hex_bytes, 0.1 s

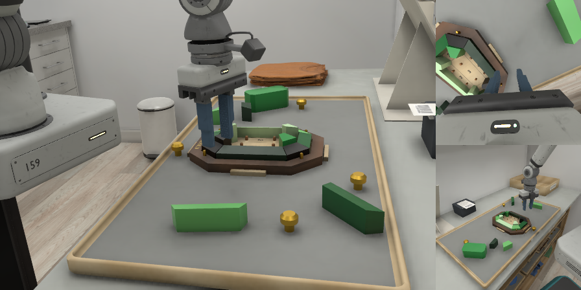R -17 249 704, 0 100 0, -65 1 -76, 36. Camera 340, -2 35 93, 100 7 0

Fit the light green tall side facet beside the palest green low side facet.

89D9518107F4804683AC6
